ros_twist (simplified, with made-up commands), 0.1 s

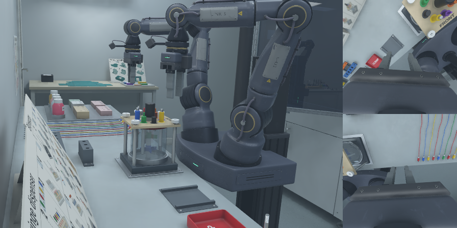R 311 -339 282, 0 0 -100, 0 -100 0, 25. L 320 164 296, 0 0 -100, -77 -64 0, 46. Base. Camera 722 1091 432, -38 -90 -19, -92 38 5

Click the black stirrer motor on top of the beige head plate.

right_twist: {linear: {x: 0.000, y: 0.000, z: 0.000}, angular: {x: 0.00, y: 0.00, z: 0.00}}
right_gripper: {position: 0.025}
left_twist: {linear: {x: -0.005, y: 0.081, z: -0.006}, angular: {x: 0.00, y: 0.00, z: 0.00}}
left_gripper: {position: 0.046}
cmd_vel: {linear: {x: 0.000, y: 0.000}, angular: {z: 0.00}}
